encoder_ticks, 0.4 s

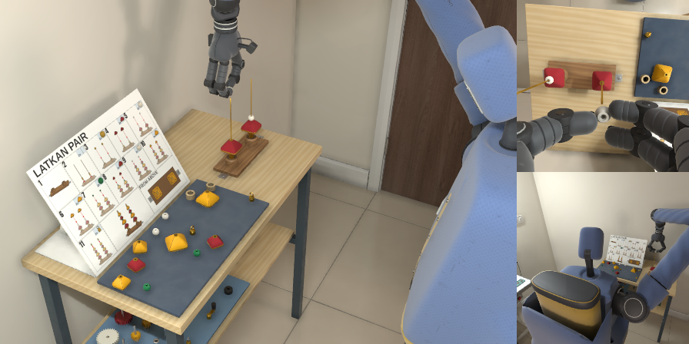R joints 137 27 -130 95 -72 39 59, 798 -214 1015, 0 1 -100, 0 100 1, 9, tips 0 -17 158, 15 15 161, -15 13 160. Torso joints 465. Base. Camera -3 1176 1945, 36 -71 -60, -89 -46 1
3611,2359,563,3123,1228,2497,2714,9,0,-17,158,15,15,161,-15,13,160,465,0,0,2048

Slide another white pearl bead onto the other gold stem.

3598,2370,568,3139,1237,2477,2728,6,0,-16,158,15,13,160,-15,14,160,465,0,0,2048
